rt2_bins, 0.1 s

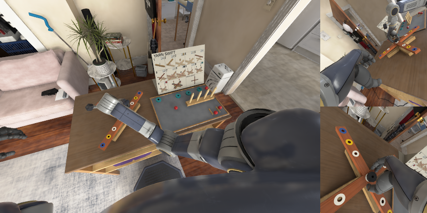R 489 88 106, -11 2 -99, 97 -20 -11, 47, tips 14 16 125, 24 78 126, 6 78 126, -10 41 62, -22 40 55. L 382 472 245, 26 -31 -91, -58 70 -41, 56, tips 15 -11 125, 21 -82 126, 4 -82 125, -13 -83 122, -27 -84 109. Base. Head -19 56. Camera 100 -20 670, 53 -18 -83, -32 -95 0

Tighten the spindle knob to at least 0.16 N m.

0 128 128 128 129 128 171 129 128 128 128 128 128 128 129 128 128 128 128 128 128 128 128 128 128 128 128 128 128 106 128 128 128 128 128 128 128 128 128 128 128 128 128 128 128 128 128 128 128 128
